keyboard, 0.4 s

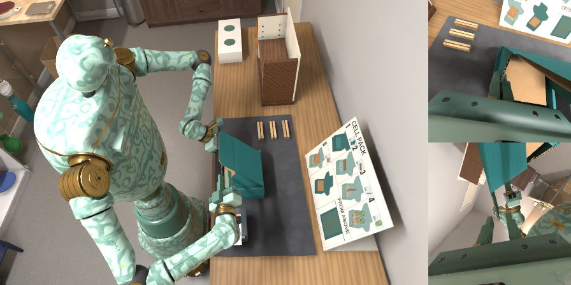R -70 900 490, -1 7 100, -76 65 -5, 27. L -47 1007 683, 69 72 -1, -2 0 -100, 2. Base. Camera 1158, -10 81 58, 99 12 0

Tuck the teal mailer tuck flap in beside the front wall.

R> d5 r3 s1 i3 e1 L> x2
